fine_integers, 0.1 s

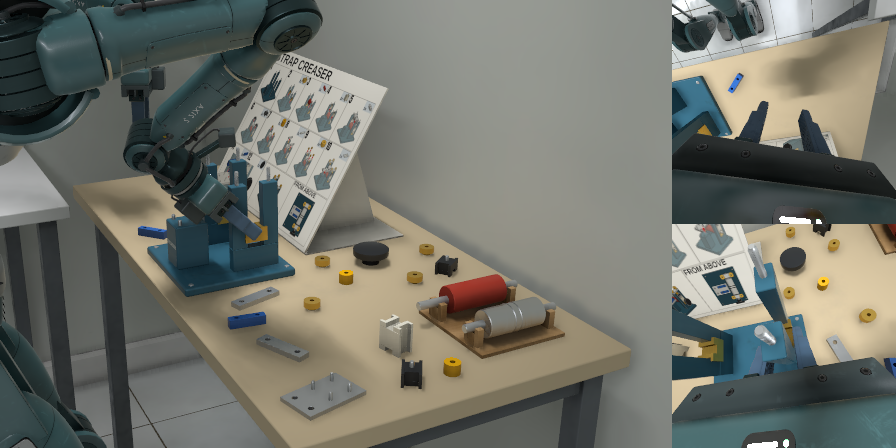R 388 -55 80, 71 0 -71, 1 -100 0, 25. L 332 286 157, -1 0 -100, 41 91 0, 44. Base. Camera -115 -1256 576, 45 82 -35, 88 -48 1
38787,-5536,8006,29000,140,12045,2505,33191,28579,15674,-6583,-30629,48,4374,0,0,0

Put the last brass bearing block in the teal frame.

38722,-5614,7007,29023,157,12042,1664,33164,28584,15668,-6581,-30628,51,4374,-12,7,0
